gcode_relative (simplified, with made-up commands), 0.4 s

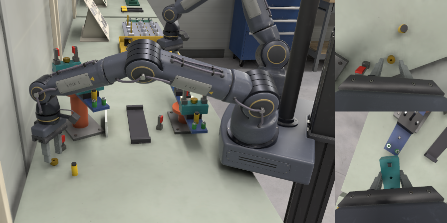R 486 -238 1004, 0 0 -100, 40 92 0, 44. L 631 403 888, 0 0 -100, 0 100 0, 44. Base. Camera -13 1175 1536, 30 -84 -45, -93 -35 4

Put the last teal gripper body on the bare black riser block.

T1 G91 G1 X-60.1 Y69.8 Z28.8 A0.1 B-0.1 C31.6 S33.9
